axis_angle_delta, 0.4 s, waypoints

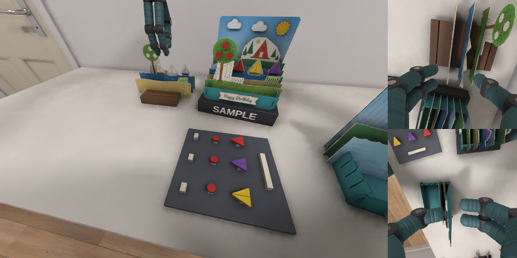R 440 -216 275, 0 -1 -100, 98 -20 0, 19, tips 0 -19 129, 12 17 130, -12 17 131. L 579 174 157, 4 -1 -100, 100 8 4, 50, tips 0 39 146, 12 -28 147, -12 -29 147. Base. Head 11 43. Camera 189 16 230, 72 14 -68, 19 -98 0

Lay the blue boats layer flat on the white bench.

right position: 0.0 0.0 0.0; rotation: 0.19 0.17 -0.97 0.5; gripper: 1.8; thumb: 0.0 0.0 0.0; index: 0.0 0.0 0.0; middle: 0.0 0.0 0.0
left position: 2.3 -0.7 -2.3; rotation: 0.05 -0.12 -0.99 4.2; gripper: 2.0; thumb: 0.0 -2.1 0.0; index: 0.0 1.2 0.0; middle: 0.0 1.2 0.0
base: 0.0 0.0 0.0
head: 0.5 -0.6
